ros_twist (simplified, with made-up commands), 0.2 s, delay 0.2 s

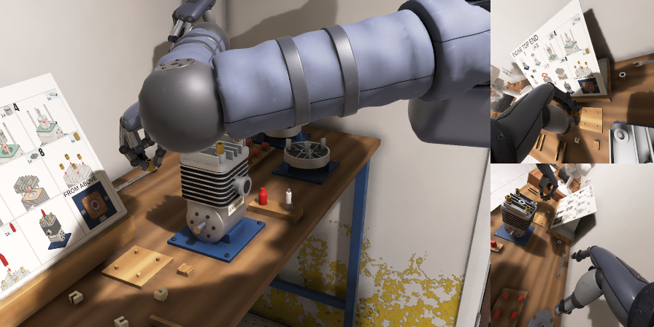R 600 -326 1092, 0 0 -100, 48 88 0, 96, tips 15 -12 123, 24 104 125, 7 106 125, -10 40 66, -21 39 59. L 550 77 1001, 0 0 -100, -94 -33 0, 5, tips 15 -36 124, 24 -55 126, 6 -56 125, -10 -42 56, -22 -41 51. Base. Camera 175 841 1380, 24 -88 -42, -97 -25 -1

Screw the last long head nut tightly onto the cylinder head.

right_twist: {linear: {x: 0.000, y: 0.000, z: 0.000}, angular: {x: 0.00, y: 0.00, z: 0.00}}
right_gripper: {position: 0.096}
right_thumb: {thumb_x: 0.000, thumb_y: 0.000, thumb_z: 0.000}
right_index: {index_x: 0.000, index_y: 0.000, index_z: 0.000}
right_middle: {middle_x: 0.000, middle_y: 0.000, middle_z: 0.000}
right_ring: {ring_x: 0.000, ring_y: 0.000, ring_z: 0.000}
right_little: {little_x: 0.000, little_y: 0.000, little_z: 0.000}
left_twist: {linear: {x: -0.073, y: -0.132, z: 0.046}, angular: {x: 0.03, y: 0.00, z: 1.12}}
left_gripper: {position: 0.000}
left_thumb: {thumb_x: 0.000, thumb_y: 0.000, thumb_z: 0.000}
left_index: {index_x: 0.000, index_y: 0.000, index_z: 0.000}
left_middle: {middle_x: 0.000, middle_y: 0.000, middle_z: 0.000}
left_ring: {ring_x: 0.000, ring_y: 0.000, ring_z: 0.000}
left_little: {little_x: 0.000, little_y: 0.000, little_z: 0.000}
cmd_vel: {linear: {x: 0.000, y: 0.000}, angular: {z: 0.00}}
